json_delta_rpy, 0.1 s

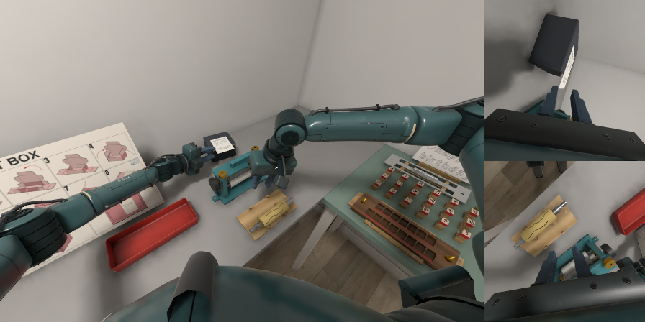R 424 -138 152, 13 18 -98, -2 98 18, 31. L 663 -3 95, 59 -76 -27, 17 -21 96, 25. Base. Head -11 43. Camera 111 -16 553, 72 -14 -68, -20 -98 0

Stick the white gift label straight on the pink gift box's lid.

{"left": {"position": {"x": 5.0, "y": -5.8, "z": -2.8}}}
